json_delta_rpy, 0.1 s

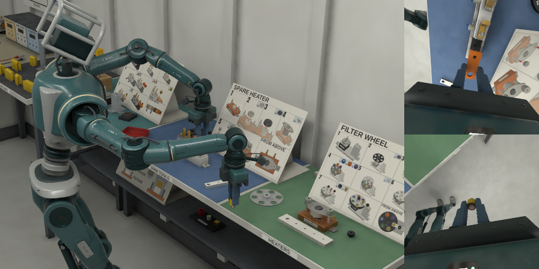R 438 -599 172, 0 0 -100, 1 -100 0, 20. L 536 -32 127, 1 -1 -100, 94 35 0, 24. Base. Camera -252 -2197 1193, 31 85 -42, 94 -34 1

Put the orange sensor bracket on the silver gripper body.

{"right": {"grip": 0.00}, "left": {"position": {"x": -0.3, "y": -0.3, "z": -2.1}, "grip": 0.00}}
